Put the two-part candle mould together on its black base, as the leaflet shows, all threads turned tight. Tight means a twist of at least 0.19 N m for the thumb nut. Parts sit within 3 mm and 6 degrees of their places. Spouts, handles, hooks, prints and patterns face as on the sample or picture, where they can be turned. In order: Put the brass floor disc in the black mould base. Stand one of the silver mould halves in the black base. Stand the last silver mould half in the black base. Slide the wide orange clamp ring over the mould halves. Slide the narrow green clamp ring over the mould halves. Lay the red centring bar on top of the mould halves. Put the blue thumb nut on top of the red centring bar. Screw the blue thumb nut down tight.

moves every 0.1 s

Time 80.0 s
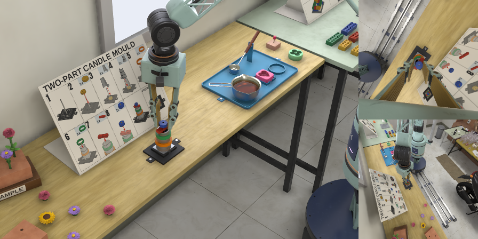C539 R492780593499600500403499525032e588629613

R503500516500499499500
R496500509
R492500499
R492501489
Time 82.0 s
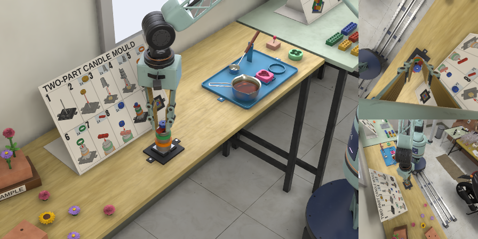C539 R490780588501600501402500520031e586632611

R507501502
R507500511499499501500
R506500517499499500500
R506500520
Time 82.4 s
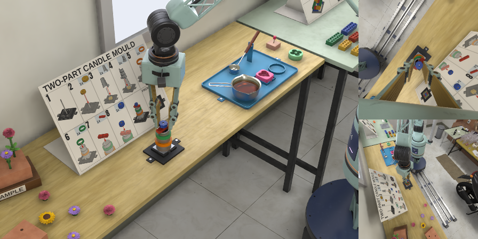C539 R492781593499600500402499519032e588630613

R501500516500499499500
R496499508
R492499498
R493500489
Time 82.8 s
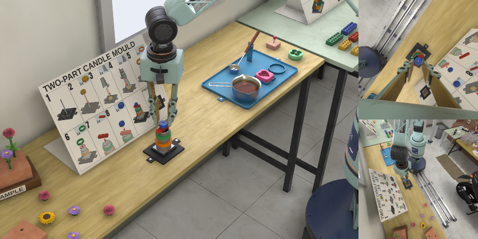C539 R491781596500600500402500518032e587630615

R494500487
hold
hold
hold
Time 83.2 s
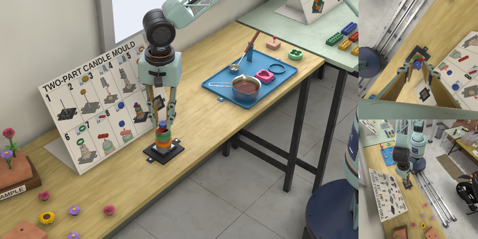C539 R491781592501600500402501518032e586631613

R497500493500499501500
R496500486
R500500486
R505500494
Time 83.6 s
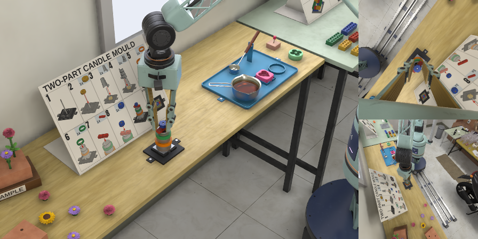C539 R491781588501600501401501517031e586632611

R508501505499499501500
R506500514
R506500520
R505500521500500499500
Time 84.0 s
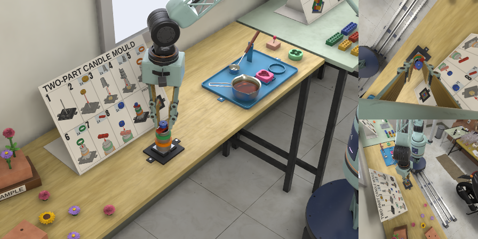C539 R492781592499600500401499515032e588629613

R500501515
R494500506501500499500
R492500494
R494501486501499500500
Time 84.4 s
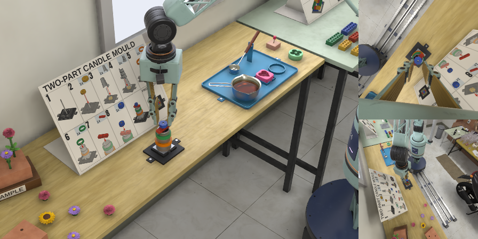C539 R491781596501600500401501515032e587631615

R494501479
R494501477
R499501491500500501500
R503501506499500501500
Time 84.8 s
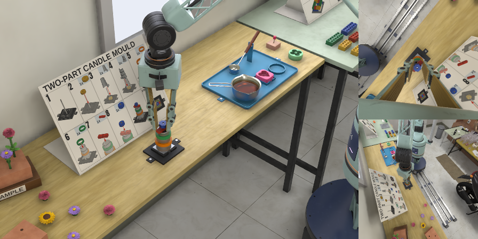C539 R490781590501600501401500513032e586632611

R504500509
hold
R500500500
hold
R500500500500500500469
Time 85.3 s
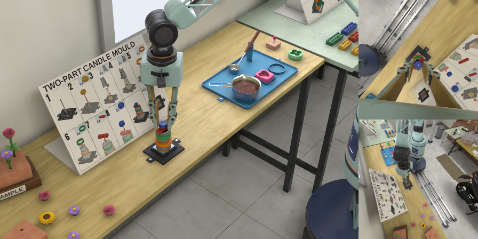C539 R491781592500600500401500513031e587631613

hold
hold
hold
hold
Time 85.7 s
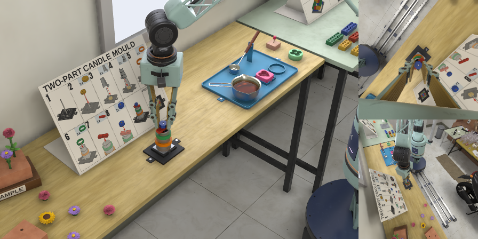C539 R491781592500600500401500513025e587631613

hold
R500500500500503500500
R500500500500517500500
R500500500500533500500
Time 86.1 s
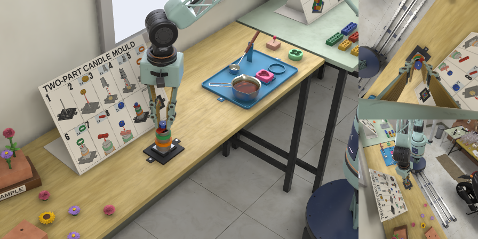C539 R491781592500600500403500522025e587631613

R500500500500537500500
R500500500500500500500
hold
hold
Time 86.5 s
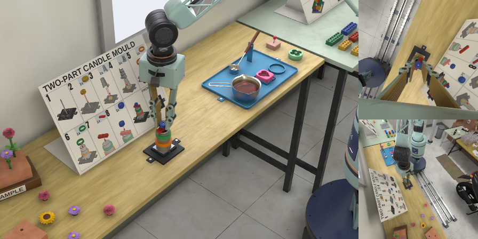C539 R491781592500600500407500537025e587631613

hold
hold
R500500500500500500500
R500500500500506500500
R500500500500511500500
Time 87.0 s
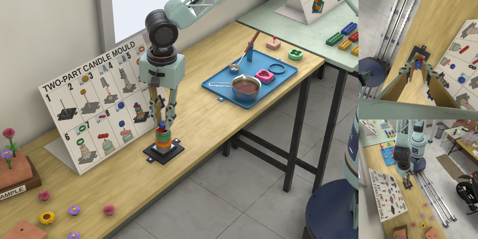C539 R491781592500600500407500537025e587630613

R500500500500510500500
R500500500500506500500
hold
hold
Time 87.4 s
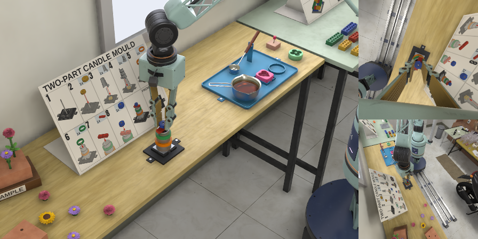C539 R491781592500600500411500545025e587630613

R500500500500502500510
R500500500500502500508
hold
hold
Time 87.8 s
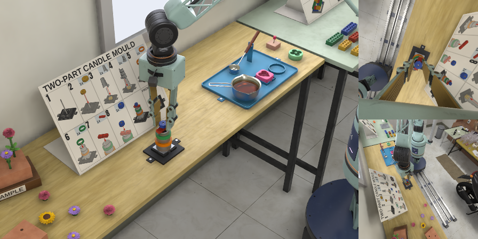C539 R491781592500600500411500547033e587631613

hold
hold
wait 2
R500491500500500500527
R500480500
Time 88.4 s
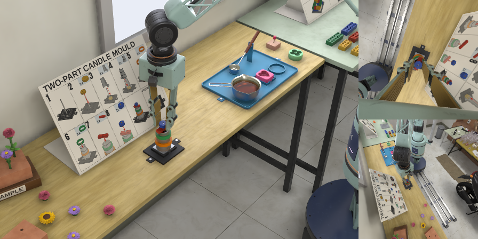C539 R491780592500600500412500547033e588630613

R500466500
R500460500
R500460500
R500465500
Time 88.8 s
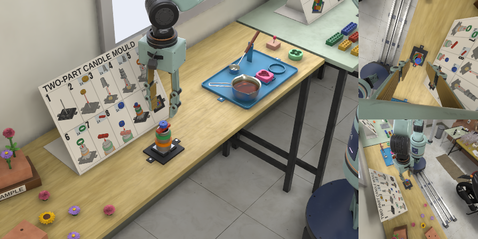C539 R491764592499600500412499547060e594624614

R500475500
R500483500
R500492500
hold
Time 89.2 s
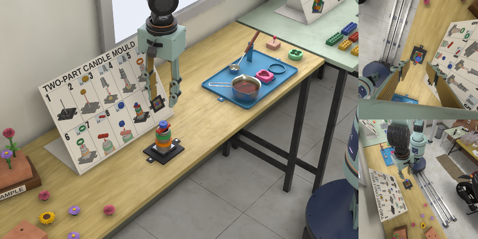C539 R492756592500600500412500547060e597622615

hold
hold
hold
hold
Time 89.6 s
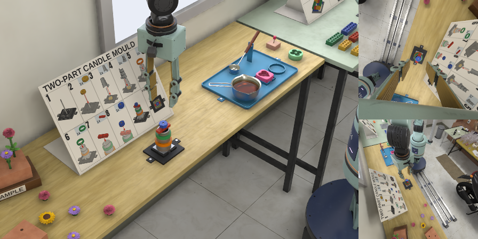C539 R492756592500600500412500547060e597622615

hold
hold
hold
hold
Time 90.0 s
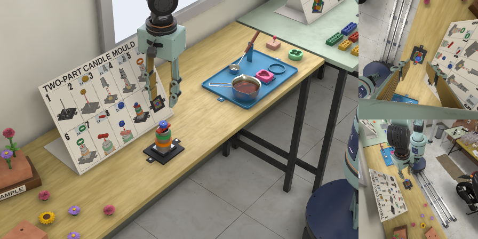C539 R492756592500600500412500547060e597623615

done
